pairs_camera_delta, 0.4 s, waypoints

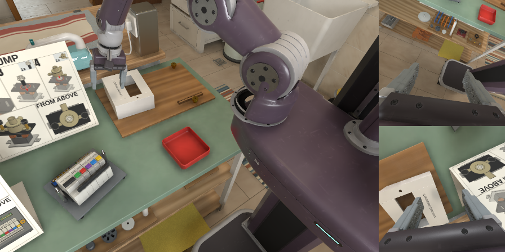R -279 -145 825, -26 68 68, -89 9 -44, 82. L 172 369 300, -47 14 87, 69 -56 46, 94. Base. Camera 1489, 5 -66 -75

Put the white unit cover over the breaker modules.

R: position x=+3 y=-25 z=+59 rotation rx=+4.0 ry=+4.9 rz=-12.8 | L: position x=+0 y=+0 z=+0 | base forward=+0 left=+0 turn_left=+0.0
